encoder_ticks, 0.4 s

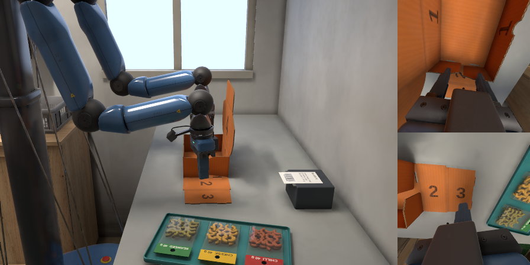R joints 2 12 92 0 -101 -18, 517 -230 85, 5 0 -100, 27 -96 1, 0. L joints -10 15 89 0 -103 -80, 518 138 90, 1 0 -100, -100 0 -1, 61. Torso joints 752. Base. Camera 493 -1216 568, 1 94 -33, 100 -1 0
2070,2182,3094,2051,899,1845,0,1933,2215,3059,2044,873,1141,61,752,0,0,2048

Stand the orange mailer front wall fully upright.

2139,2235,2913,2049,996,1952,0,1935,2218,3041,2047,883,1139,62,751,0,0,2048
